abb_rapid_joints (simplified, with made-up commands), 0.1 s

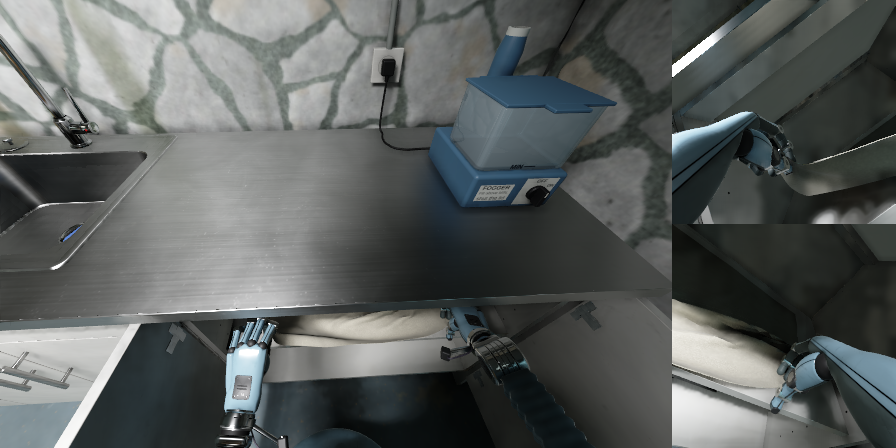R joints -8 30 -6 96 6 -36 32, 423 -351 543, -8 2 -100, 97 -23 -8, 45, tips 16 60 128, 25 122 127, 7 121 128, -11 119 122, -28 122 106. L joints -25 4 -11 94 -2 33 2, 390 149 646, 71 -7 -70, -70 7 -71, 0, tips 15 -80 126, 25 -91 128, 6 -93 127, -11 -90 122, -27 -93 106. Torso joints 303. Camera 156 -4 1261, 70 -4 -71, -5 -100 0
T_ROB_R: MoveAbsJ [-8.3,30.1,-5.5,96.3,6.0,-35.7,32.4], v10, fine, tool0;
T_ROB_R: g_MoveTo 45.4;
T_ROB_R: Set_thumb [15.8,59.6,127.6];
T_ROB_R: Set_index [25.0,122.1,127.4];
T_ROB_R: Set_middle [6.8,121.0,127.6];
T_ROB_R: Set_ring [-11.0,118.9,122.0];
T_ROB_R: Set_little [-27.9,121.7,106.5];
T_ROB_L: MoveAbsJ [-24.6,4.1,-10.5,93.9,-1.9,33.0,1.9], v10, fine, tool0;
T_ROB_L: g_MoveTo 0.0;
T_ROB_L: Set_thumb [15.0,-80.4,125.9];
T_ROB_L: Set_index [24.8,-91.0,127.5];
T_ROB_L: Set_middle [6.0,-92.8,127.0];
T_ROB_L: Set_ring [-11.0,-89.5,122.4];
T_ROB_L: Set_little [-27.3,-92.6,106.2];
Set_torso [302.5];

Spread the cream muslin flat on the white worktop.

T_ROB_R: MoveAbsJ [-9.0,29.4,-5.4,95.9,5.0,-34.3,32.5], v40, fine, tool0;
T_ROB_R: g_MoveTo 51.9;
T_ROB_R: Set_thumb [15.8,55.6,127.6];
T_ROB_R: Set_index [25.0,125.3,128.3];
T_ROB_R: Set_middle [5.8,123.0,127.4];
T_ROB_R: Set_ring [-11.0,122.9,122.0];
T_ROB_R: Set_little [-27.9,125.7,106.5];
T_ROB_L: MoveAbsJ [-24.7,4.1,-10.6,94.0,-1.9,32.9,1.9], v10, fine, tool0;
T_ROB_L: Set_thumb [16.6,-87.3,123.4];
T_ROB_L: Set_index [23.4,-85.8,125.8];
T_ROB_L: Set_middle [6.0,-91.1,125.9];
